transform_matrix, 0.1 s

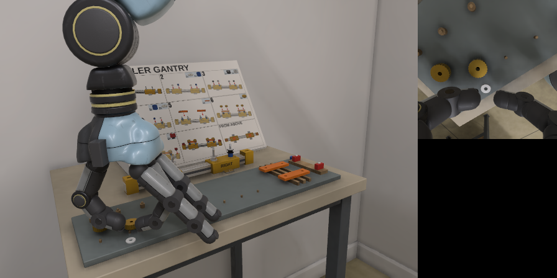R 815 -117 32, -1 0 -100, -100 -2 1, 15, tips 0 -21 158, 30 122 160, 0 18 160, -30 125 157. Camera 618 261 272, 18 -95 -26, -98 -17 -5
matrix: 0.024 -1.000 -0.008 0.815 -1.000 -0.024 0.001 -0.117 -0.001 0.008 -1.000 0.032; gripper: 0.015; thumb: 0.000 -0.021 0.158; index: 0.030 0.122 0.160; middle: 0.000 0.018 0.160; ring: -0.030 0.125 0.157

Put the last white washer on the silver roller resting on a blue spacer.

matrix: 0.022 -1.000 -0.008 0.815 -1.000 -0.022 0.002 -0.116 -0.003 0.008 -1.000 0.026; index: 0.030 0.126 0.155
